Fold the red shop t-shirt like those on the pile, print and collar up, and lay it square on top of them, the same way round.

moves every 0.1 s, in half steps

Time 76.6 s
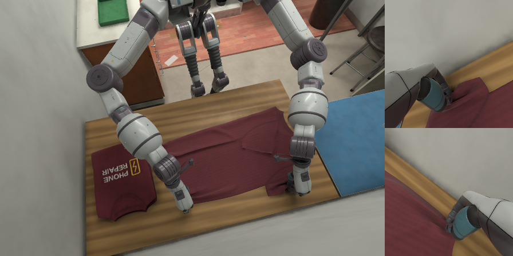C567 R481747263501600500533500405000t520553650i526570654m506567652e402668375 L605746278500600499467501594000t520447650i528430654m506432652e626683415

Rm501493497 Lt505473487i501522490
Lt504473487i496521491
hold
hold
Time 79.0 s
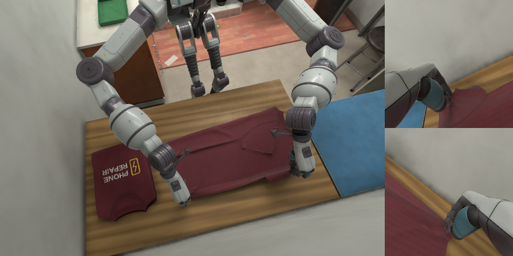C567 R479737267504599489534488407000t522553651i529570654m506566652e393664381 L599718293504599488466513593000t517446650i526431654m506432653e644677425

R495490515490500497500 L484476545492500498500
R495494515491500495500 L484484547492500498500
R495496515491500495500 L483488549493500496500
R493498515490500497500 L481492551491500495500
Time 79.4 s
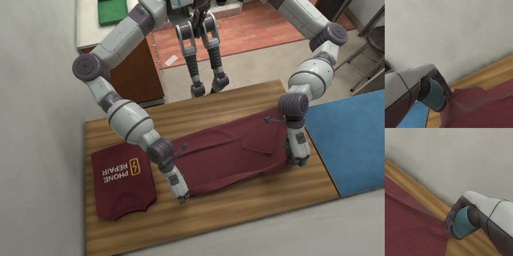C567 R478735270507598481534480408000t522553651i529570654m506566652e388663385 L596714304507598481466521592000t517446650i526431654m506432653e650678432

R493498517490500497500 L481498551490500497500e523508528
R493500517491500495500 L481504549492500498500
R493500515491500495500 L483508549493500496500
R495506515490500497500 L483512549491500495500
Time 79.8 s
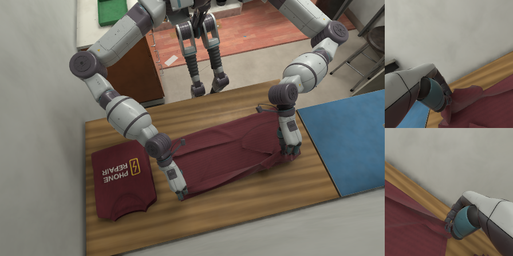C567 R477735274510596474533472410000t522553651i529570654m506566652e384664390 L591715314510596474467528590000t517446650i526431654m506432653e655681438

R495506515490500497500 L484518545490500497500
R495508515491500495500 L485522543492500498500e511518524
R494508513493500496500 L486526540494500498500e510516522
R497510511492500498500 L485530537495500496500e506520521
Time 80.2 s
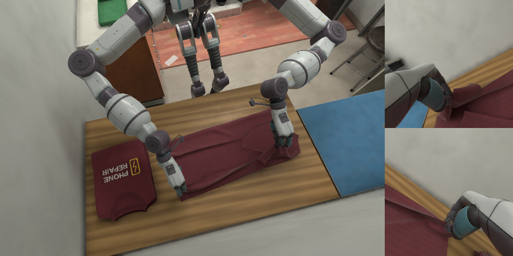C567 R476736276512594469533467412000t522553651i529570654m506566652e381665393 L589719322511594468467534588000t517446650i526431654m506432653e657685444

R497512511492500498500 L488532534493500496500e504524522
R497512510494500498500 L489534530492500498500e504524522
R495512509494500498500 L492538527496500499500
R498510508495500496500 L491536522496500499500
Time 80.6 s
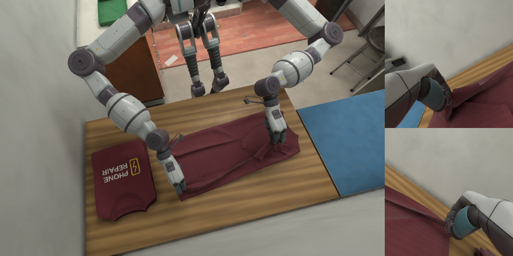C567 R475739278513592463532461414000t522553651i529570654m506566652e379666396 L586727330513592463468539586000t517446650i526431654m506433653e658691449

R500512506497500497500e497522511 L492536519496500499500
R499512504496500499500e498534514 L493536515496500499500
R499514504e499540516 L495536511
R498510501496500499500e499540516 L497532510499500498500
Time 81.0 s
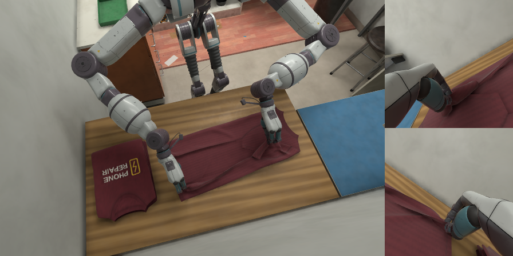C567 R475741279515591462532459414000t522553651i529570654m506566652e378672399 L585734332514591461468541585000t517446650i526431654m506433653e657695452

R498510501e500534515 L498530508
R499512502e503530509 L498532506498500499500
R500508500e502522509 L499526502
R499508502e503516505 L499524502
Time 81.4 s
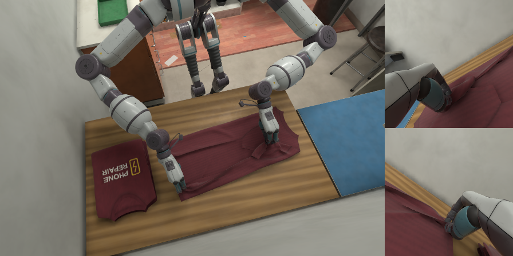C567 R475743279515591461532458415000t522553651i529570654m506566652e378679401 L584740333515591460469542585000t517446650i526431654m506433653e657699453

R500504500 L499514502
hold
hold
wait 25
R499494502 L499492502
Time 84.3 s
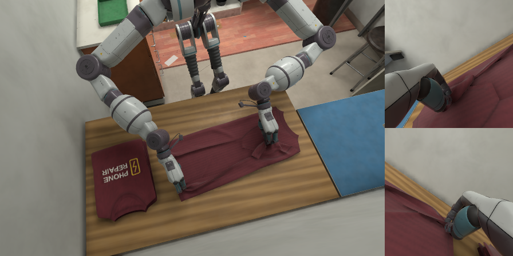C567 R475743279515591461531458415000t522553651i529570654m506566652e378680402 L584742334515591460468542585000t517446650i526431654m506433653e656699454

R498488506504500501500 L498486506
R498484508506500502500 L497482510
R496484507506500502500 L497482511
R496486505508500502500 L495484511
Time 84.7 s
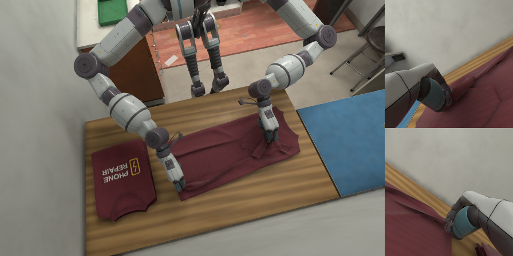C567 R474740281514592463532461414000t522553651i529570654m506566652e377676401 L584738335514591460468542585000t517446650i526431654m506433653e657699454

R496490507508500502500 L494488513e504492499
R498494508507500504500 L494494513e504494499
R497496510507500504500 L494496513
R497502510508500502500 L494502513
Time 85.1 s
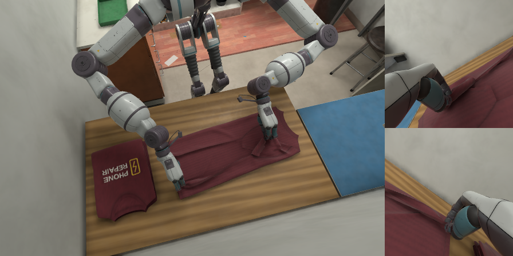C567 R474739282512594468533466412000t522553651i529570654m506566652e377674401 L582736338515591460469542585000t517446650i526431654m506433653e658698454

R495506509508500502500 L494508513
R493512508508500502500 L493514510
R494512507508500502500 L493516510
R496512505506500502500 L493516508
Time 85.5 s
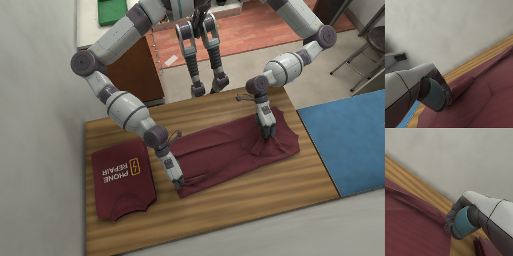C567 R472741285510596474533472410000t522553651i529570654m506566652e377673401 L581739341515591461468542585000t517446650i526431654m506433653e657700455

R498510506504500501500 L496516507
R499508504
L499504502
hold
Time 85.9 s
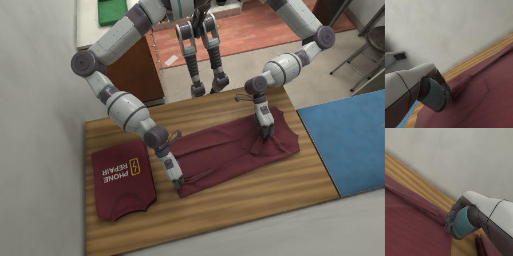C567 R472743286509597476533474409000t522553651i529570654m506566652e377673401 L580741342515591460468542585000t517446650i526431654m506433653e657701456

hold
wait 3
R499492502502500501500 L499492504504500501500
R499486504 L498486506506500502500e504484493
R498484506504500501500 L496482507508500502500
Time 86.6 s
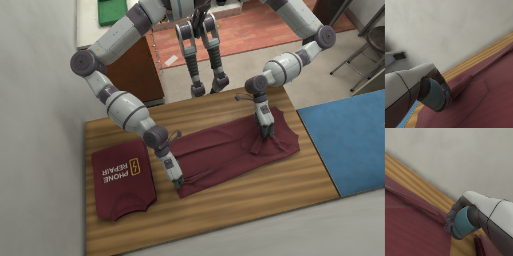C567 R472741286509597476533474409000t522553651i529570654m506566652e377672401 L580740342514592462468540586000t517446650i526431654m506433653e657700456

R498486506 L496484507511500503500
R498490506504500501500 L495488509513500506500
R498494506506500502500 L495492509513500506500
R496500505505500504500 L495498511513500504500
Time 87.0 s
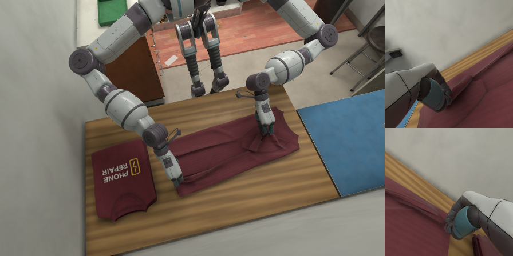C567 R471739287508598479533478408000t522553651i529570654m506566652e376670401 L579737345510595471467531589000t517446650i526431654m506433653e658697454

R496504505505500504500 L495502511513500504500
R498510506504500501500 L493510508513500504500
R498514506504500501500 L494514507513500504500
R499518504504500501500 L496516507511500503500e499496496
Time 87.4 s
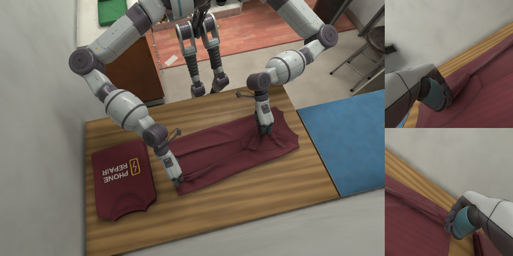C567 R471741289506598482534481408000t522553651i529570654m506566652e376670400 L577739347507598480466521592000t517446650i526431654m506432653e657697453

R499516502504500501500t504529486 L496516505510500503500m500509496e501496496
R499508502511500503500t503521491i501482493m500496498 L499510504513500506500t507480492i503517493m500506497e498494491
R500502500519500508500t501504499i501493498m500501501 L499502502520500508500t505496499i503506498m500501500
R501498498522500509500t499490502i500504500m499508502 L501496498524500509500t504511503i503495501m500493502
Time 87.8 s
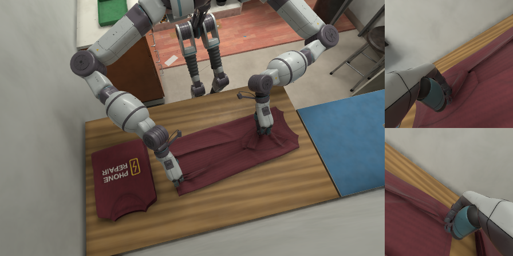C567 R471743290504599490534490407000t523552651i531570654m506566652e378671398 L577741349503600491465510593000t519447651i528431654m506432653e657696451

R500498500524500509500t499492502i499502500m499505502 L499498498524500509500t503509503i502497501m500496501
R500498500524500509500t499487502i500506500m499508501 L498496499524500509500t503513503i502494501m500493501
R500498500524500509500t500495501i500502501m500502501 L502496501525500507500t501505501i501498500m500499500
R501498498524500509500t500495500i500505500m500504500 L502498501523500507500t500505500i500496500m500496500
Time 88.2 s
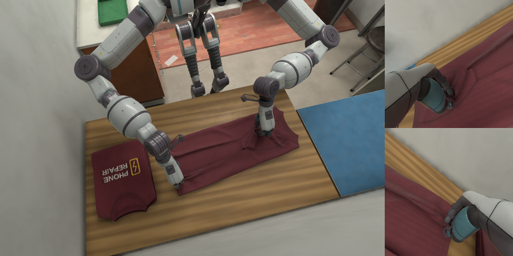C567 R470743290498600506534507406012t521542653i530574654m505574654e384673392 L576741349497600507465493593011t522458654i530426655m506426654e655693447

R501498498522500509500t500494500i500506500m500506500 L500500500522500509500t499505500i499494500m500494500e493486481
R502498501515498505500t500491500i500509500m500509500 Lt499509500i500491500m500491500
Rm500508500 L500498500506500502500i500492500m500492500
R498496508504500501500i500504500 L497498511504500501500
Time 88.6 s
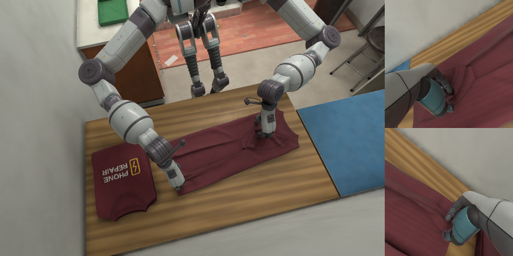C567 R470743291493598520534521408029t521533653i530583655m505583654e388674388 L576741350492598520466479592028t521466654i530418655m506417654e655692444

R493494515505500504500 L492494519506500502500
R492496519509500505500i500501500 L491498524510500503500
R494500519510500503500 L491502529511500503500
R494502521510500503500 L490504533510500503500
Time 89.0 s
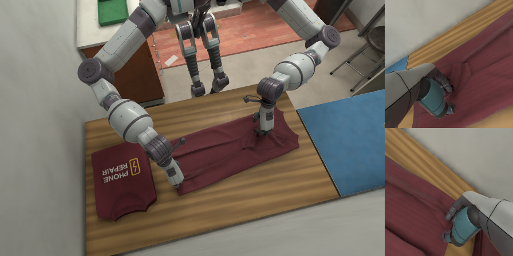C567 R469742295491596525533527410032t521532653i530584655m505585654e387673389 L574741355490596526467473590032t521468654i530416655m506415654e655692445

R491502524508500502500 L488502534508500502500
R490500526 L485500537
R488500528502500501500 L486500540
R489500528 L485500542e509500513
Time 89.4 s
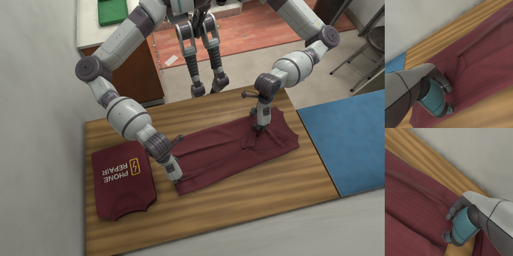C567 R466742300490595529533530411032t521532653i530584655m505585654e384671391 L571741363489595529467470589032t521468654i530416655m506415654e656694447

R492500527 L487500538
R490502526 L488500534
R491502524 L488502532
R492500519 L489500528
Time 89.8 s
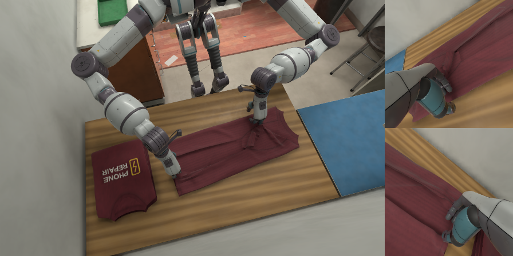C567 R464743306490595529533530411032t521532653i530584655m505585654e381669395 L568741371489595528467470589032t521468654i530416655m506415654e657694450

R493498515t500498500i500501500m500501500 L491500522
R495496515498500499500i500502500m500502500 L493496517496500499500t500503500i500498500m500498500
R496492513492500498500i500501500m500501500 L496492513492500498500t500501500i500500499m499500500
R494486513489500497500t500497500i500504500m500503500 L495486515490500497500t501504500i500497500m500497500
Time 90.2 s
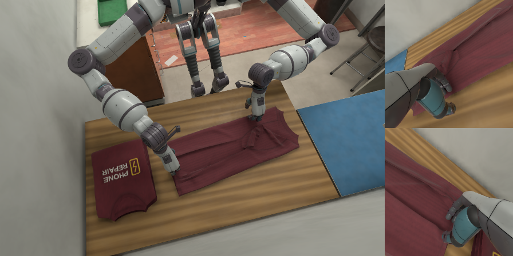C567 R463742309490596526533528410035t521530653i530586655m505586654e377667398 L567740375490596526467473590034t521469654i530415655m506414654e658695452

R495478515487500494500t500499500i500501500m500501500 L493478515489500497500t501501500i500499500m500499500
R495470517487500494500t500496500i500504500m500504500 L493472515485500493500t500504500i500496501m500496500
R493464517485500493500t501499500i500501500m500501500 L495466515485500493500t500501500i500499500m500499500e509484498
R493458515485500493500t501496500i500504500m500504500 L495460515485500493500t500504500i500496500m500496500
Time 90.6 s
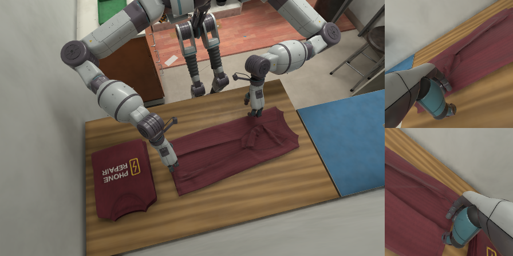C567 R462735312494599516534517408041t521527653i530589655m505589654e371661404 L566734378494599515466483592040t521472654i530412655m505411654e659693452

R494452513485502493500t500496500i500504500m500504500 L496454513485500493500t500505500i500495500m500495500
R497446510485502493500t500496500 L497452511485500493500m500496500
R497446510487500496500 L496452507487502496500i500498500
R498450508489500497500 L496454505489502497500
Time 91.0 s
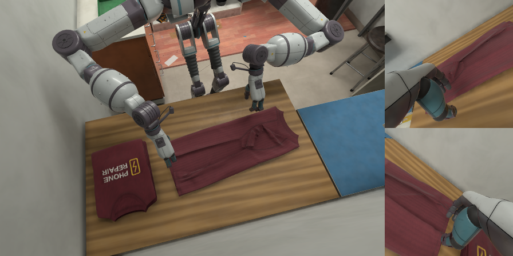C567 R462724314498600504534505406049t521524653i530593655m505593654e366654410 L565724380498600504466496594049t521477654i530407655m505407655e660690451

R496458505491500495500 L498460506493500496500e502480488
R498476501 L499478502e501484490
L498494499498500499500
hold
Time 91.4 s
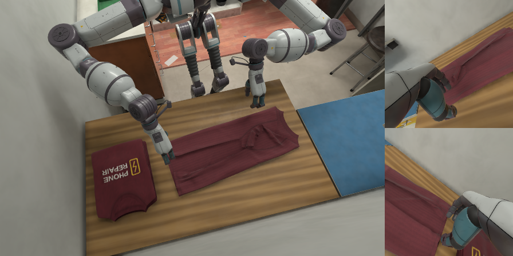C567 R461718315500600500534500406049t521523653i530593655m505593654e364650413 L565718380500600500465500594049t521477654i530407655m505407655e660688450

hold
hold
hold
L504498474504500501500
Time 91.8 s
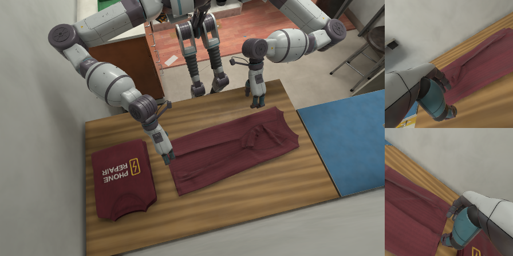C567 R461718314500600500534500406049t521523653i530593655m505593654e365650413 L565718380500600500465500594049t521477654i530407655m505407655e660688450

L508498444506500502500
L510500426508500502500e487486473
L512502420510500503500e486486471
L510504417509500505500e482490470
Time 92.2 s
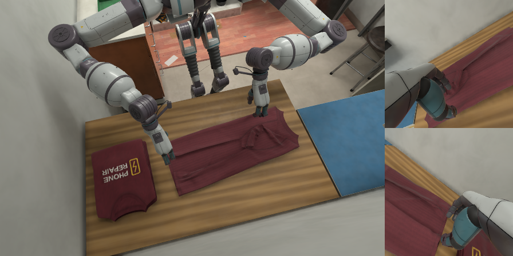C567 R461718314500600500534500406049t521523653i530593655m505593654e365650413 L567718366498600506466494594049t521477654i530407655m505407655e658685444

L510510419509500505500e480494469
L510516424509500505500e476498470
L509524428509500505500e475502474
L509532436509500505500e476504476
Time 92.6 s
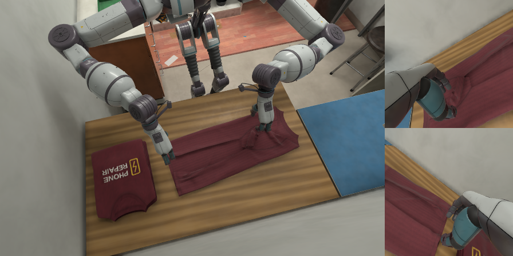C567 R461718314500600500534500406049t521523653i530593655m505593654e365650413 L569722350495599515466485593049t521477654i530407655m505407655e652685438

L508538444510500503500
L507542456510500503500
L504544466509500505500
L503546476509498505500
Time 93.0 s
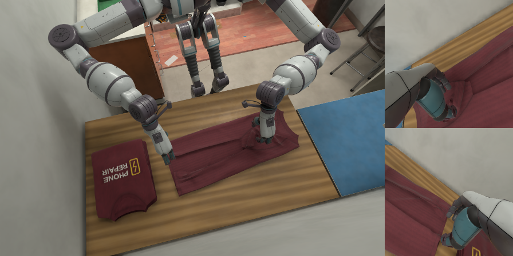C567 R461718314500600500534500406049t521523653i530593655m505593654e365650413 L570730340492597523467475591049t521477654i530407655m505407655e647687433

L503546484508498502500
L503542490506500502500
L499536496505500504500
L493522502
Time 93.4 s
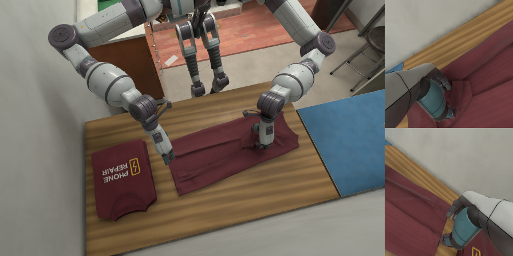C567 R461718314500600500534500406049t521523653i530593655m505593654e365650413 L571739337489595529467469589049t521477654i530407655m505407655e644691432

L484506510500500500500e499500498
L479498515
L475498515
L470502516
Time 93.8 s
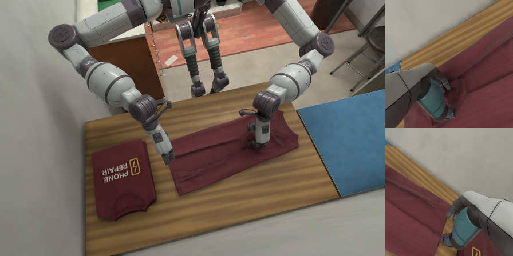C567 R461718315500600500534500406049t521523653i530593655m505593654e365650413 L566740340489595529467469589049t521477654i530407655m505407655e643691432

L470502518
L467500519
L466500521
L465500521
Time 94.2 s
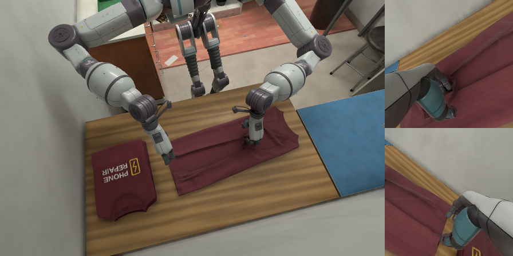C567 R461718314500600500534500406049t521523653i530593655m505593654e365650413 L559740344489595529467469589049t521477654i530407655m505407655e641693431

L466500521
L467500519e490502493
L468502517e488500492
L470500516
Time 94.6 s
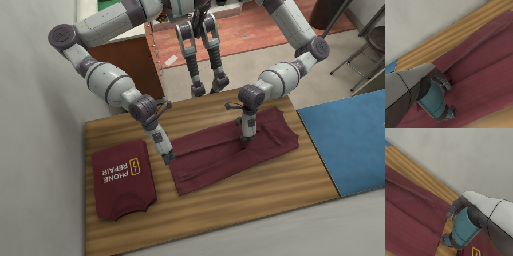C567 R461718314500600500534500406049t521523653i530593655m505593654e365650413 L552740348489595529467469589049t521477654i530407655m505407655e639694429

L474500517
L477500514
L482498511
L488486507496504499500
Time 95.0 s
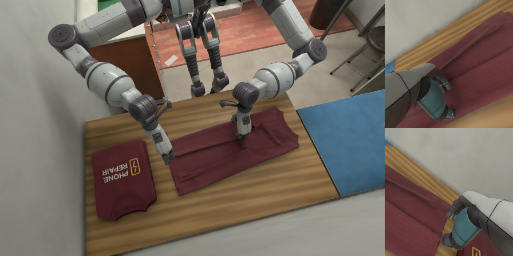C567 R461718314500600500534500406049t521523653i530593655m505593654e365650413 L547740351489595529467469589049t521477654i530407655m505407655e636696428

L494472500492508498500
L495462496488510498500
L493456494486512498500
L488452490486512498500e506472487
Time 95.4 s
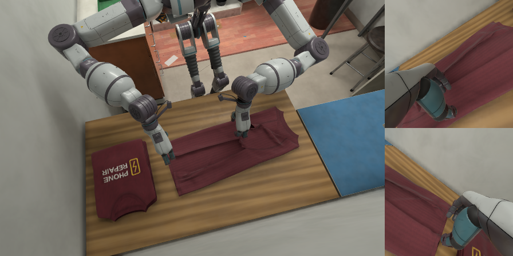C567 R461718314500600500534500406049t521523653i530593655m505593654e365650413 L546734351492597523472476593049t521477654i530407655m505407655e638693428

L484448485484512497500
R500500500 L479450479485514495500
L475450474485514495500
L471456470484514497500
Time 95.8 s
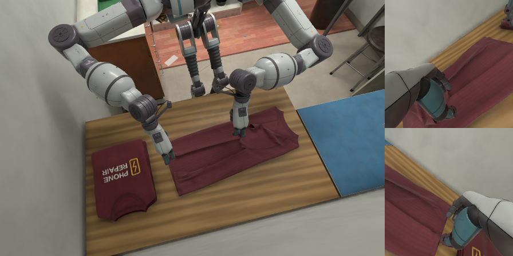C567 R461718315500600500534500406049t521523653i530593655m505593654e365650413 L542723347497599512481488597049t521477654i530407655m505407655e637686423

L472458469484512497500
L475466472488510498500
L478472477490508499500e488480484
L488484486
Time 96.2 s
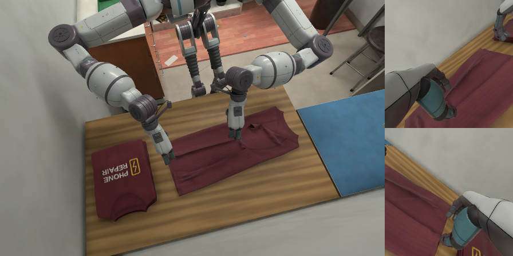C567 R461718315500600500534500406049t521523653i530593655m505593654e365650413 L536714339500600501490499600049t521477654i530407655m505407655e634682419

L495496494498502499500
L500502500
hold
hold
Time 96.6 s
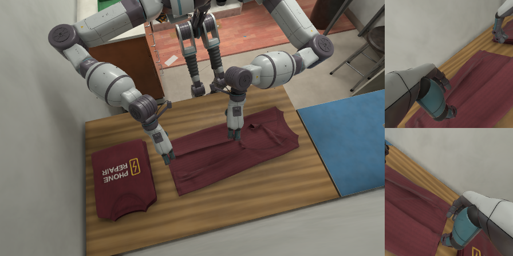C567 R461718315500600500534500406049t521523653i530593655m505593654e365650413 L535713338500600500491500600049t521477654i530407655m505407655e633681419

B501503494
B504509484
B507517473
B510523464
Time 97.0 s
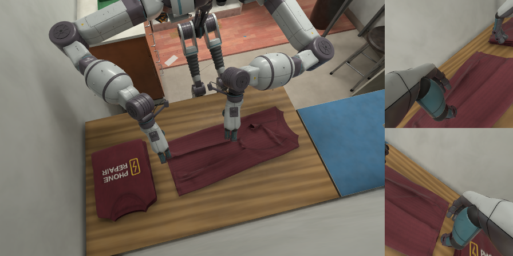C567 R457718316501600500531500405049t521523653i530593655m505593654e364650420 L532713338500600500494500600049t521477654i530407655m505407655e633682413

B512527456
B514530449
B515532445
B515533444
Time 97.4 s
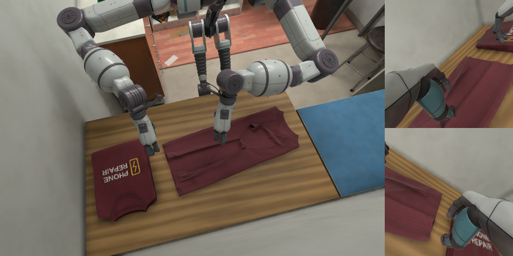C567 R443718326500600500516500401049t521523653i530593655m505593654e367650441 L520713335500600500510500599049t521477654i530407655m505407655e632682395

B515533445
B514531448
B512527454
B510523461
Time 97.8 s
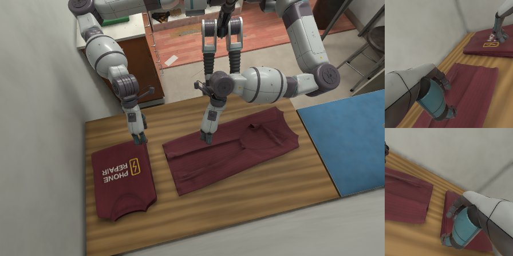C567 R431718337500600500502500400049t521523653i530593655m505593654e373650464 L509713335500600500524500597049t521477654i530407655m505407655e627681377

B508518470
B505511480
B502505492
hold
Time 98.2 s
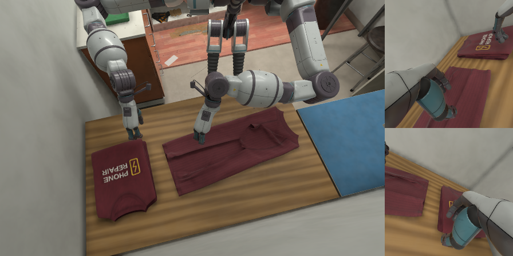C567 R425718343500600500493500400049t521523653i530593655m505593654e376650473 L503713335500600500532500595049t521477654i530407655m505407655e625681369

hold
hold
hold
hold
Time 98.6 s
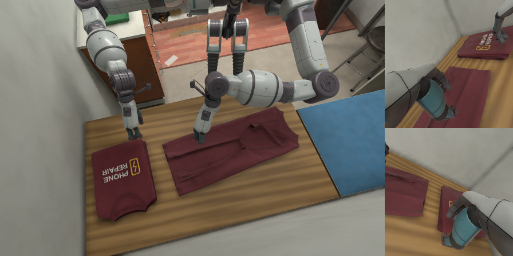C567 R425718343500600500494500400049t521523653i530593655m505593654e376650473 L503713336500600500532500595049t521477654i530407655m505407655e625682370

R511500495500504500500 L494500483500504500500
R521500489500508500500 L486502465500508500500
R529500486500508500500 L481504456500510500500
R530500484500510500500 L478504452500510500500
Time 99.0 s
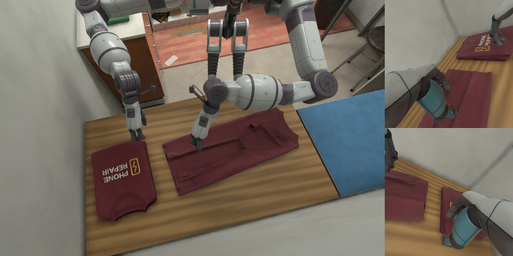C567 R430718341501600500488500401049t521523653i530593655m505593654e377653469 L500714328501600500538499593049t521477654i530407655m505407655e623681369

R532500484500512500500 L478504448500510502500
R535502486500512502500 L477506446498512502500e485490494
R536504485500512502500 L477508444498514500500e483488494
R536504483500514500500 L477508442498514500500e477492495
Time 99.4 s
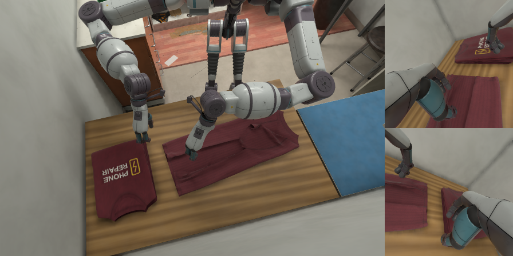C567 R438719338500600500479500402049t521523653i530593655m505593654e379660462 L495715316501600500546499589049t521477654i530407655m505407655e618679367

R536506481500516500500 L475510443500516502500e477496497
R536510481500516502500 L475512443500516502500e475496497
R536510483500516502500 L475514445498516502500e471496495
R536512483500516500500i500499500m500499500 L477516446498516502500t500499500e473498497
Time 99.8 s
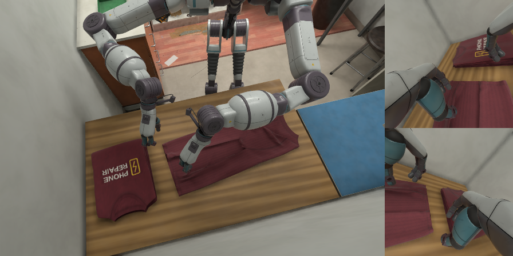C567 R444720334500600500468500405049t521523653i530593655m505593654e382667452 L490717305501600501555499583049t521477654i530407655m505407655e612677366

R535514486500516500500 L478518448498518502500
R531514486500516502500 L480518448498518502500
R529518486500516502500 L480522454498518502500
R527520487500518500500 L483524458498518502500
